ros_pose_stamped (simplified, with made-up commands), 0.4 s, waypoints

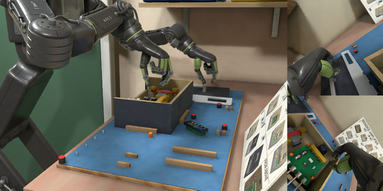R 416 -170 154, 0 -12 -99, 100 9 -1, 21, tips 15 29 125, 24 65 126, 6 65 125, -10 40 66, -22 39 59. L 585 139 88, 18 -3 -98, -97 17 -18, 8, tips 15 -31 124, 16 -64 125, 6 -44 74, -10 -40 66, -21 -39 60. Base. Camera 532 -1081 390, -16 94 -29, 99 16 -1
right_pose: {position: {x: 0.4160, y: -0.1704, z: 0.1537}, orientation: {x: 0.672, y: 0.739, z: -0.045, w: 0.039}}
right_gripper: {position: 0.0209}
right_thumb: {thumb_x: 0.0150, thumb_y: 0.0288, thumb_z: 0.1247}
right_index: {index_x: 0.0240, index_y: 0.0646, index_z: 0.1258}
right_middle: {middle_x: 0.0060, middle_y: 0.0646, middle_z: 0.1251}
right_ring: {ring_x: -0.0098, ring_y: 0.0405, ring_z: 0.0660}
right_little: {little_x: -0.0216, little_y: 0.0393, little_z: 0.0592}
left_pose: {position: {x: 0.5845, y: 0.1389, z: 0.0883}, orientation: {x: -0.640, y: 0.763, z: -0.070, w: 0.058}}
left_gripper: {position: 0.0079}
left_thumb: {thumb_x: 0.0150, thumb_y: -0.0307, thumb_z: 0.1239}
left_index: {index_x: 0.0155, index_y: -0.0635, index_z: 0.1252}
left_middle: {middle_x: 0.0065, middle_y: -0.0437, middle_z: 0.0739}
left_ring: {ring_x: -0.0099, ring_y: -0.0398, ring_z: 0.0664}
left_little: {little_x: -0.0211, little_y: -0.0390, little_z: 0.0596}
base: {forward: 0.0000, left: 0.0000, turn_left: 0.000}

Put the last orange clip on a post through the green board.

right_pose: {position: {x: 0.4240, y: -0.2197, z: 0.1537}, orientation: {x: 0.763, y: 0.645, z: 0.027, w: -0.012}}
right_gripper: {position: 0.0214}
right_thumb: {thumb_x: 0.0151, thumb_y: 0.0286, thumb_z: 0.1247}
right_index: {index_x: 0.0240, index_y: 0.0647, index_z: 0.1258}
right_middle: {middle_x: 0.0060, middle_y: 0.0645, middle_z: 0.1251}
right_ring: {ring_x: -0.0099, ring_y: 0.0405, ring_z: 0.0660}
right_little: {little_x: -0.0217, little_y: 0.0393, little_z: 0.0590}
left_pose: {position: {x: 0.5846, y: 0.1384, z: 0.0881}, orientation: {x: -0.639, y: 0.764, z: -0.070, w: 0.055}}
left_gripper: {position: 0.0078}
left_thumb: {thumb_x: 0.0150, thumb_y: -0.0305, thumb_z: 0.1239}
left_index: {index_x: 0.0150, index_y: -0.0618, index_z: 0.1251}
left_middle: {middle_x: 0.0064, middle_y: -0.0439, middle_z: 0.0738}
left_ring: {ring_x: -0.0099, ring_y: -0.0399, ring_z: 0.0664}
left_little: {little_x: -0.0208, little_y: -0.0389, little_z: 0.0596}
base: {forward: -0.0001, left: 0.0000, turn_left: 0.000}
